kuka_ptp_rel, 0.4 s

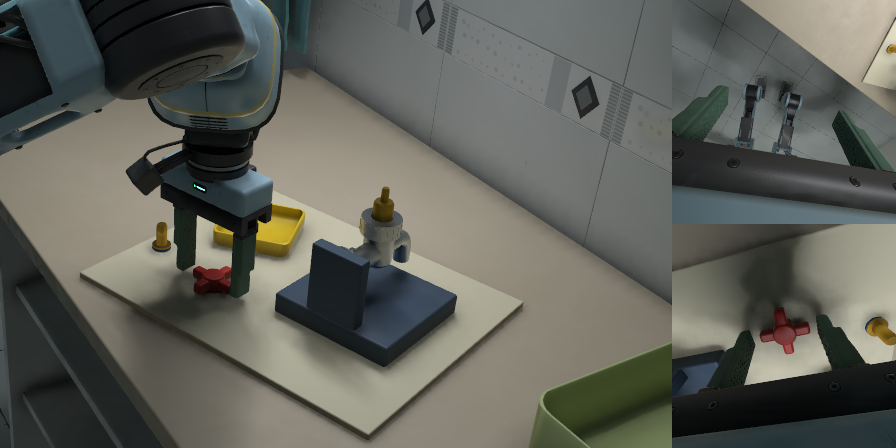R joints -1 134 21 112 117 -57 38, 484 -345 30, 0 0 -100, 1 100 0, 66. L joints 156 12 -77 88 -60 108 -96, 427 7 290, 0 0 -100, 0 -100 0, 110. Torso joints 262. Base. Camera -211 -945 603, 73 48 -48, 59 -80 10

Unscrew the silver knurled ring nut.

R: PTP_REL {A1 6.04, A2 -0.58, A3 -0.10, A4 -7.82, A5 6.65, A6 -9.21, A7 2.76}
R: GRIP(59.7)
L: PTP_REL {A1 -0.03, A2 -0.08, A3 -0.04, A4 -0.13, A5 -0.04, A6 0.01, A7 -0.07}
